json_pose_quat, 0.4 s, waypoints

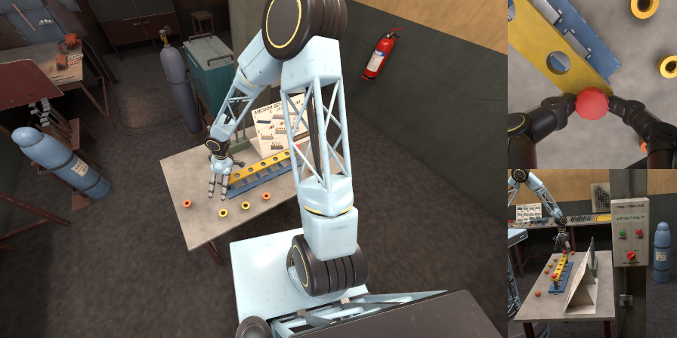R 540 222 131, 0 1 -100, -88 47 0, 31, tips 0 -29 175, 30 114 166, 0 25 177, -30 118 163. Camera 11 189 928, 57 -12 -82, -20 -98 0
{"arm": {"position": [0.540, 0.222, 0.131], "rotation": [0.002, -0.515, 0.857, 0.003], "gripper": 0.031, "thumb": [0.000, -0.029, 0.175], "index": [0.030, 0.114, 0.166], "middle": [0.000, 0.025, 0.177], "ring": [-0.030, 0.118, 0.163]}}

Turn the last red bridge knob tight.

{"arm": {"position": [0.538, 0.221, 0.131], "rotation": [-0.002, -0.097, 0.995, 0.002], "gripper": 0.016, "thumb": [0.000, -0.002, 0.165], "index": [0.030, 0.109, 0.170], "middle": [0.000, -0.012, 0.160], "ring": [-0.030, 0.107, 0.171]}}
